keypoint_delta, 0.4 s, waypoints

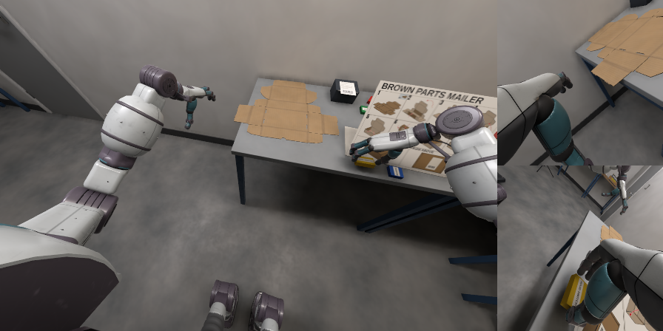R 473 546 383, 3 99 12, -96 0 27, 70, tips 22 9 153, 30 99 155, 6 99 155. L -219 522 619, 1 100 2, -41 2 -91, 119, tips 21 45 130, 30 -160 130, 6 -160 131. Base. Camera 1380, 0 84 54, 100 0 0

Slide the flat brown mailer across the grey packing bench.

R420490530529500492471500508t500486500i500518500m500518500 L587510537489504515523496497t500500500i500500500m500500501 B500500500
